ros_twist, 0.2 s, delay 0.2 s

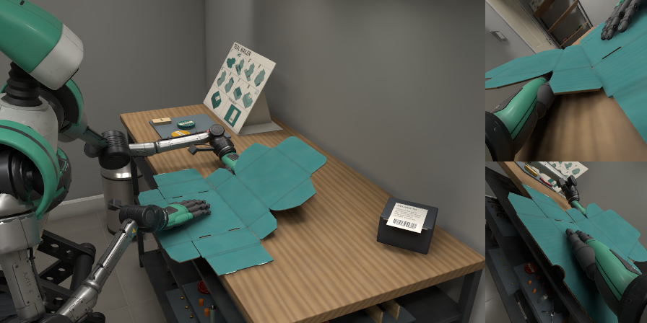R 391 82 731, 20 27 -94, 64 69 34, 33, tips 55 104 74, 26 146 94, 3 157 97, -19 148 93, -40 123 84. L 594 260 737, 16 -40 -90, -34 84 -43, 30, tips 56 -104 74, 27 -144 96, 4 -153 102, -18 -145 97, -40 -123 85. Base. Camera 353 -1024 1452, 17 89 -42, 98 -18 1

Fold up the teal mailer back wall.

right_twist: {linear: {x: -0.002, y: 0.001, z: -0.003}, angular: {x: 0.00, y: 0.00, z: 0.00}}
right_gripper: {position: 0.017}
right_thumb: {thumb_x: 0.000, thumb_y: 0.000, thumb_z: 0.000}
right_index: {index_x: 0.004, index_y: -0.004, index_z: 0.005}
right_middle: {middle_x: -0.002, middle_y: -0.009, middle_z: 0.010}
right_ring: {ring_x: 0.002, ring_y: -0.004, ring_z: 0.006}
right_little: {little_x: 0.000, little_y: 0.000, little_z: 0.000}
left_twist: {linear: {x: -0.083, y: -0.022, z: 0.084}, angular: {x: 0.00, y: 0.00, z: 0.00}}
left_gripper: {position: 0.029}
left_thumb: {thumb_x: 0.000, thumb_y: 0.000, thumb_z: 0.000}
left_index: {index_x: 0.000, index_y: 0.000, index_z: 0.000}
left_middle: {middle_x: 0.000, middle_y: 0.000, middle_z: 0.000}
left_ring: {ring_x: 0.000, ring_y: 0.000, ring_z: 0.000}
left_little: {little_x: 0.000, little_y: 0.000, little_z: 0.000}
cmd_vel: {linear: {x: 0.000, y: 0.000}, angular: {z: 0.00}}
